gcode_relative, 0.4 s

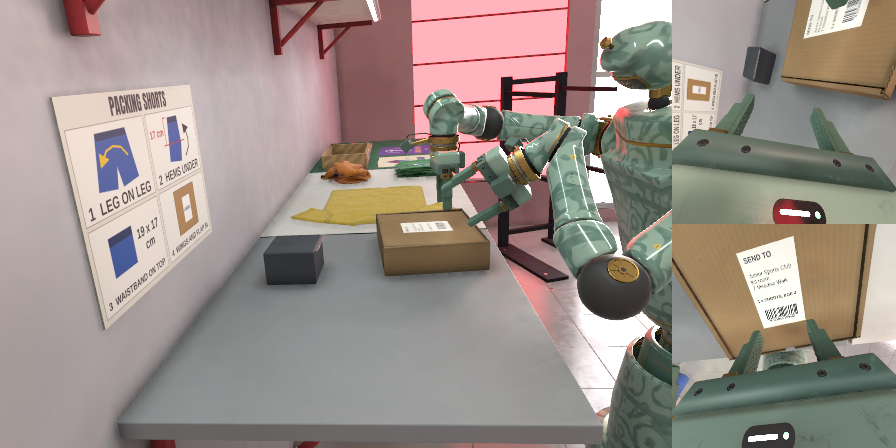R 572 -83 124, 1 1 -100, 8 -100 -1, 61. L 559 102 165, 79 -26 -55, -58 -5 -81, 78. Base. Camera 690 1085 435, 12 -95 -29, -99 -10 -7

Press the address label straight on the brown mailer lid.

T1 G91 G1 X2.4 Y-17.7 Z47.3 A0.0 B0.0 C0.0 S82.6
T2 G91 G1 X0.4 Y0.2 Z0.0 A0.0 B0.0 C0.0 S94.3
